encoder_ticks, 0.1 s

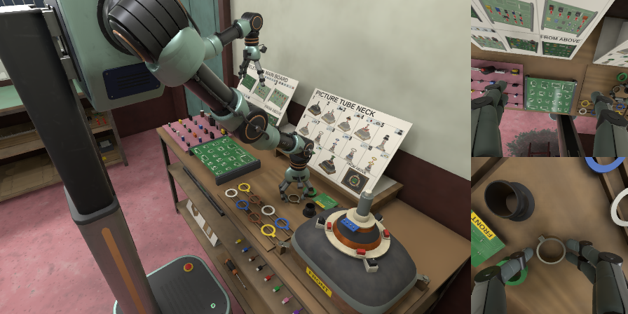R joints 34 -5 25 -5 -59 -140, 529 -186 26, 0 0 -100, -82 57 0, 51, tips 0 -34 145, 12 34 147, -12 33 146. L joints 53 0 55 0 -108 90, 657 238 360, 0 0 -100, 0 -100 0, 126, tips 0 75 145, 12 -74 147, -12 -74 147. Torso joints 849. Base. Camera -95 -718 760, 46 69 -56, 81 -58 -4
2432,1994,2335,1997,1375,454,51,0,-34,145,12,34,147,-12,33,146,2648,2048,2676,2047,821,3072,126,0,75,145,12,-74,147,-12,-74,147,849,0,0,2048

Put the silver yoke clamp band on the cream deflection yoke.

2432,1994,2334,1996,1377,454,43,0,-30,145,12,29,147,-12,29,146,2649,2047,2674,2047,822,3072,126,0,75,145,12,-74,147,-12,-74,147,849,0,0,2048
